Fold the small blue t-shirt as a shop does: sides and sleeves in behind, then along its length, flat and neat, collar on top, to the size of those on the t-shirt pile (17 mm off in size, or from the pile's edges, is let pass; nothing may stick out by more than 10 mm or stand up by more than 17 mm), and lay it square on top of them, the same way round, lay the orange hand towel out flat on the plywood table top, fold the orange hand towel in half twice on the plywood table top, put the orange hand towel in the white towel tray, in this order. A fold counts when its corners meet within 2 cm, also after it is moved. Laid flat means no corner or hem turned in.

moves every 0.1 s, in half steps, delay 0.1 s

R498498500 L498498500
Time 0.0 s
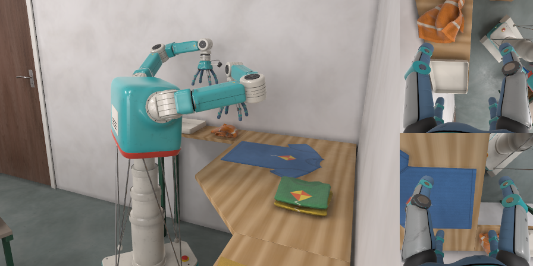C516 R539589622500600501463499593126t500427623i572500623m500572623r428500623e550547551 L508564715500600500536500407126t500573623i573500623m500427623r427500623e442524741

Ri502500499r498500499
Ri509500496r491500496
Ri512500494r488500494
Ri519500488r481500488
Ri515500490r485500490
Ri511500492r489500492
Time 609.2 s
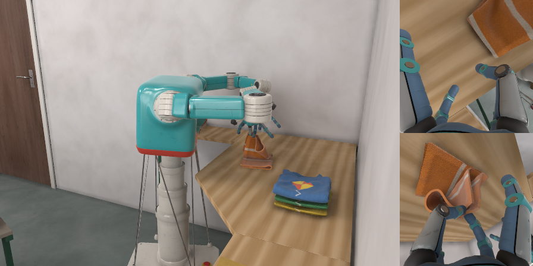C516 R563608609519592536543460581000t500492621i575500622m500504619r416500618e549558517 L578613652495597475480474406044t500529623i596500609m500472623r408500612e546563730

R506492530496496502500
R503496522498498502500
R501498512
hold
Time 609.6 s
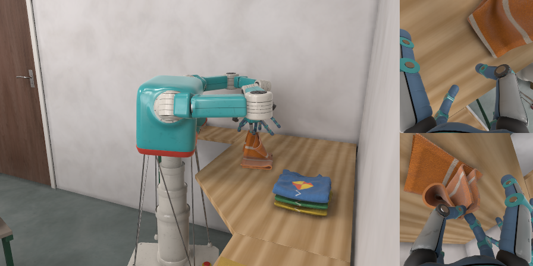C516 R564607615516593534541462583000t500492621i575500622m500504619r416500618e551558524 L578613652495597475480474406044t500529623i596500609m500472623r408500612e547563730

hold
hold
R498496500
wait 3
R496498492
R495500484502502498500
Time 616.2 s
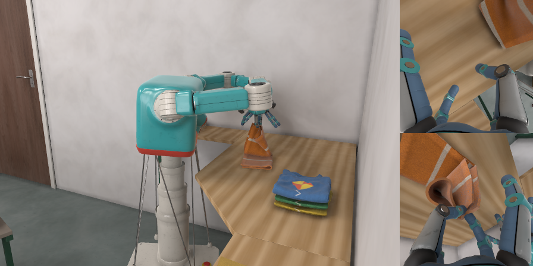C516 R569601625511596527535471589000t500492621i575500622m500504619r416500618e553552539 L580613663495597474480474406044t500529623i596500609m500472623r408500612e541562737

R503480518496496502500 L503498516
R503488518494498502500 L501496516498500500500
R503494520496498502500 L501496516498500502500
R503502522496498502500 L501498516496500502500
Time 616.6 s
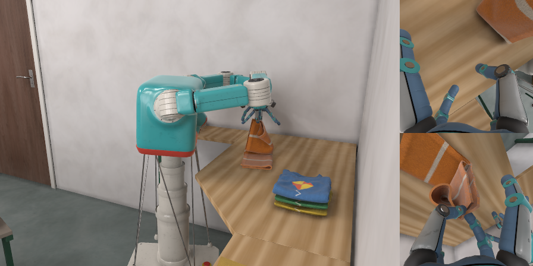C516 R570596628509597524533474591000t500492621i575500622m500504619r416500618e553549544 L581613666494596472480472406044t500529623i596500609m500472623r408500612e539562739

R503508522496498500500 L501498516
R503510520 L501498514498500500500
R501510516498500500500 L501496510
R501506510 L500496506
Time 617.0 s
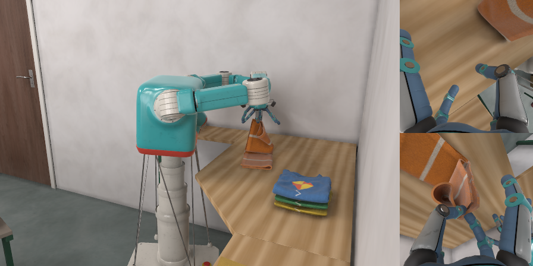C516 R571598633508597522532477592000t500492621i575500622m500504619r416500618e552550550 L581613670493595470480470407044t500529623i596500609m500472623r408500612e537562740

hold
hold
hold
hold
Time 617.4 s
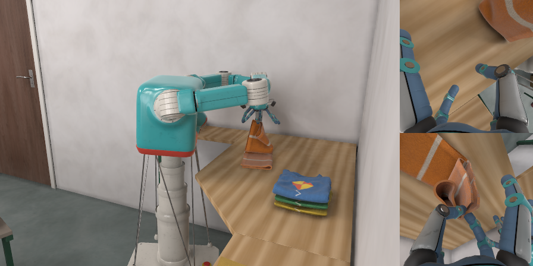C516 R571599634508597521532478592000t500492621i575500622m500504619r416500618e552550552 L582613671493595470480470407044t500529623i596500609m500472623r408500612e536562741

hold
hold
hold
hold
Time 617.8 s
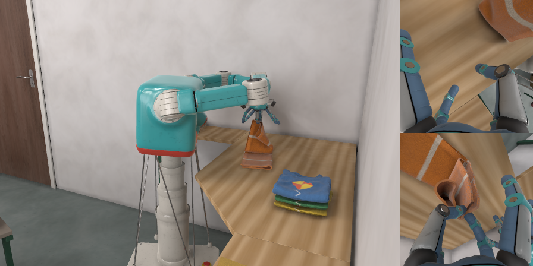C516 R571599634508597521532478592000t500492621i575500622m500504619r416500618e552550552 L582613671493595470480470407044t500529623i596500609m500472623r408500612e536562741

hold
hold
hold
hold
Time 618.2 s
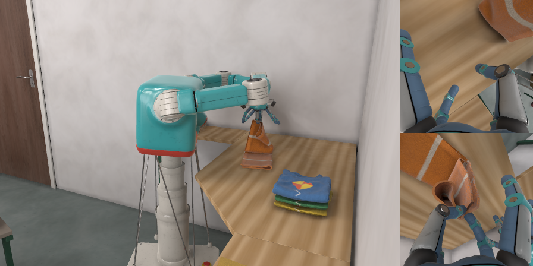C516 R571599634508597521532478592000t500492621i575500622m500504619r416500618e552550552 L582613671493595470480470407044t500529623i596500609m500472623r408500612e536562741

hold
hold
hold
R495500490502500500500
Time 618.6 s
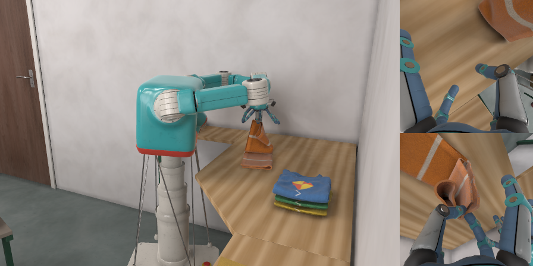C516 R571599634508597521532478592000t500492621i575500622m500504619r416500618e552550552 L582613671493595470480470407044t500529623i596500609m500472623r408500612e536562741

R491504475504502498500
R488512461508506496500
R487518451510508497500e502510430
R485522447510510497500e498512428
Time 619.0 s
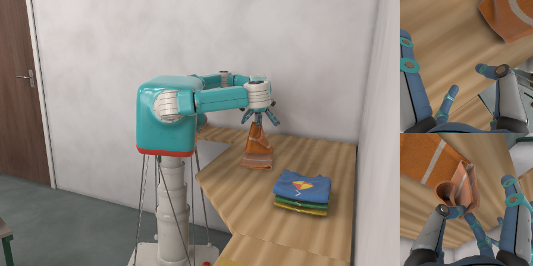C516 R570602627510596526535472589000t500492621i575500622m500504619r416500618e553552541 L582613671493595470480469407044t500529623i596500609m500472623r408500612e536562741

R485526447510510497500e496518432
R485528449510510495500e492518429
R485532449510510495500
R485538449510510495500
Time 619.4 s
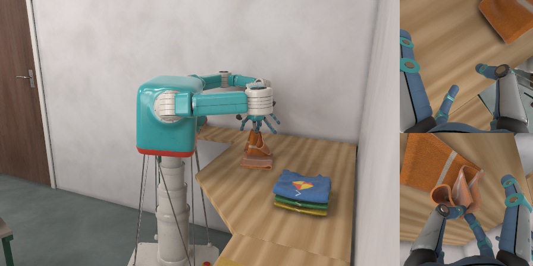C516 R567609615516593533541464584000t500492621i575500622m500504619r416500618e551556526 L582613671494595470480470407044t500529623i596500609m500472623r408500612e536562741

R487542453510510495500
R488536461508510496500
R492526471506508496500
R495512486
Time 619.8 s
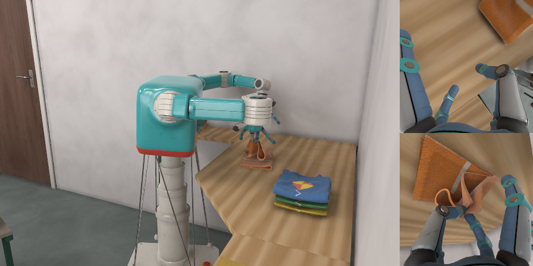C516 R565616608521591537545458579000t500492621i575500622m500504619r416500618e549561517 L582613671493595470480470407044t500529623i596500609m500472623r408500612e536562741

hold
hold
hold
R500506492502500498500
R503516480504502498500
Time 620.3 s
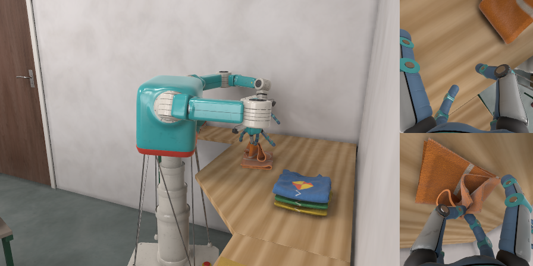C516 R565617606522590538545456578000t500492621i575500622m500504619r416500618e548563514 L582613671493595470480470407044t500529623i596500609m500472623r408500612e536562741

R506526472504502498500
R506530470504502498500
R497532474502502498500
R491532479500504498500
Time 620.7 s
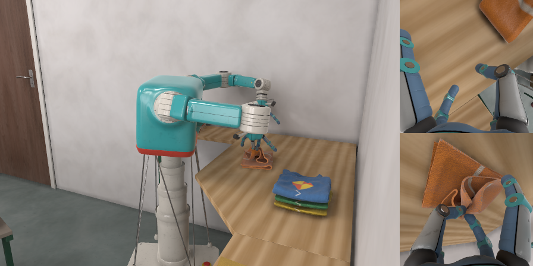C516 R566624601524588540546453576000t500492621i575500622m500504619r416500618e545568507 L582613671493595470480470407044t500529623i596500609m500472623r408500612e536562741

R483528485
R477526487
R475522489
R476518493
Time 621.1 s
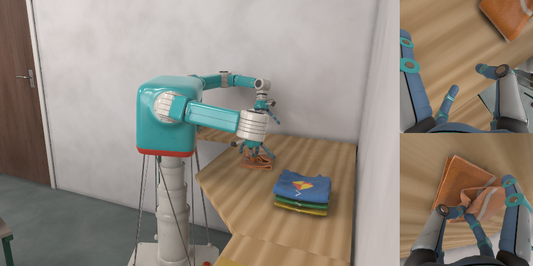C516 R563630598525588539547453575000t500492621i575500622m500504619r416500618e543571505 L582613671493595470480470407044t500529623i596500609m500472623r408500612e536562741

R480512495
R484506497
hold
hold
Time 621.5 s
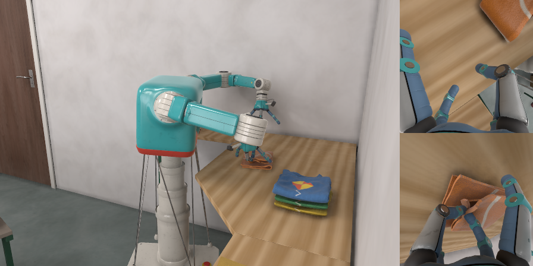C516 R559633596525588540547453575000t500492621i575500622m500504619r416500618e542574504 L582613671493595470480470407044t500529623i596500609m500472623r408500612e536562741

R498498500
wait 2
R496498498
R494500494
R491502489500498500500
R489502487
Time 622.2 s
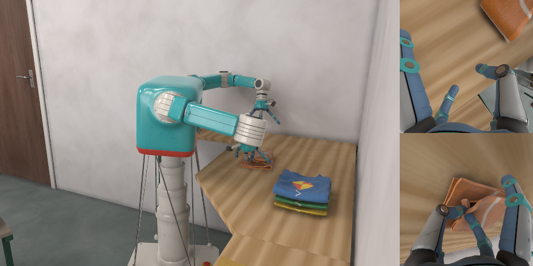C516 R559633596525588540547453575000t500492621i575500622m500504619r416500618e542574503 L582613671493595470480470407044t500529623i596500609m500472623r408500612e536562741

R489500487500496500500
R491500487
R493500490
R492500492500498500500
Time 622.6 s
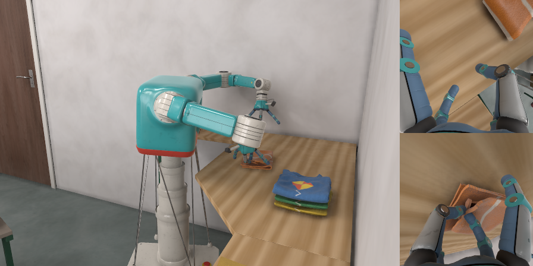C516 R557634593524588540545453576000t500492621i575500622m500504619r416500618e540574500 L582613671493595470480470407044t500529623i596500609m500472623r408500612e536562741

hold
hold
hold
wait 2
R496498496500498500500
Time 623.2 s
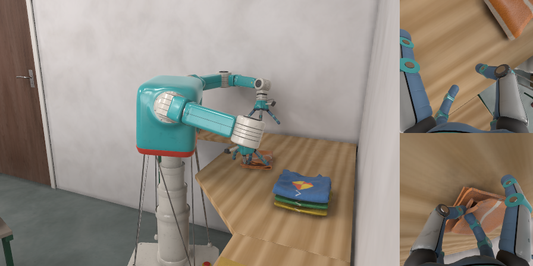C516 R556634592524588540544453577000t500492621i575500622m500504619r416500618e539574499 L582613671493595470480470407044t500529623i596500609m500472623r408500612e536562741

R494498492
R494498494500498500500
Rt500520485m500475479
Rt500518487m500478482
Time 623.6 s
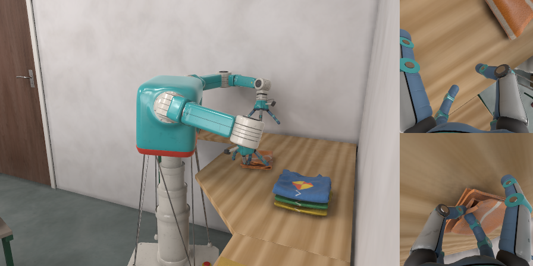C516 R555635591523588541543453577000t500492621i575500622m500504619r416500618e538574498 L582613671493595470480470407044t500529623i596500609m500472623r408500612e536562741

R498496500t500517488m500480484
Rt500512492i505500498m500485490r496500497
Rt500502498i515500492m500499499r493500495
R498496498t500495502i515500491m500509504r488500491
R496496496t500493502i515500490m500513504
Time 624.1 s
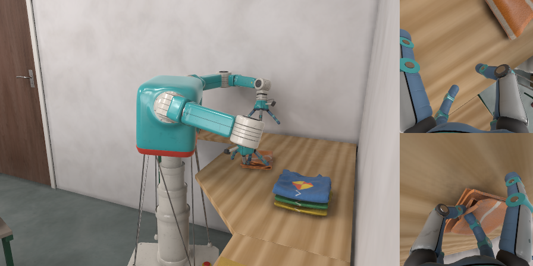C516 R555634591523588541543453577001t500490622i583500618m500504619r413500616e538574498 L582613671493595470480470407044t500529623i596500609m500472623r408500612e536562741

R494496496t500491502i510500492m500515504
R496496496t500495501i507500495m500508502r497500497
R496496496t500495500m500506501r497500497
R496498494t500498500r497500497
